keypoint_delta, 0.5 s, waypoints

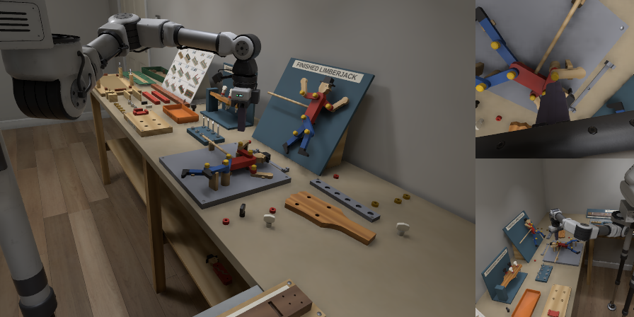R 27 304 867, 0 100 0, 21 0 98, 0. Base. Camera 440, 2 43 90, 100 -5 0

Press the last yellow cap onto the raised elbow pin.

R440435463490499451511501546
